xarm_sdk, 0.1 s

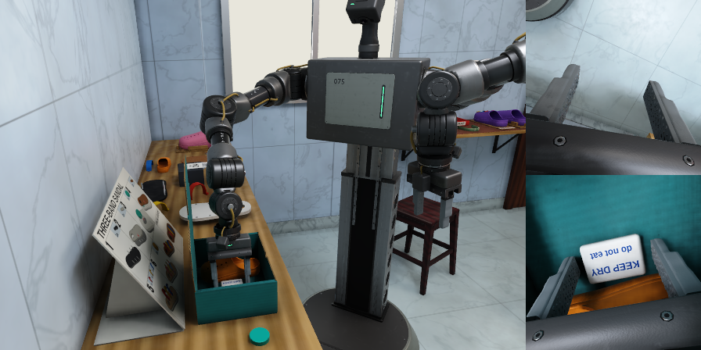R 653 -147 18, 17 15 -97, 66 -75 -1, 71. L 449 282 220, -8 6 -99, 60 80 0, 64. Base. Camera 1314 349 611, -81 -48 -34, -51 86 -2
right.set_servo_cartesian([653.3, -146.7, 18.2, -179.7, -13.1, 40.9])
right.set_gripper_position(552)
left.set_servo_cartesian([448.9, 281.8, 220.3, 179.9, -6.0, 143.4])
left.set_gripper_position(498)
base.move(0.0, 0.0, 0.0)

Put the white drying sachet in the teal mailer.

right.set_servo_cartesian([653.0, -147.1, 18.5, -179.7, -13.1, 40.9])
right.set_gripper_position(553)
left.set_servo_cartesian([448.7, 281.8, 220.3, 179.8, -6.0, 143.4])
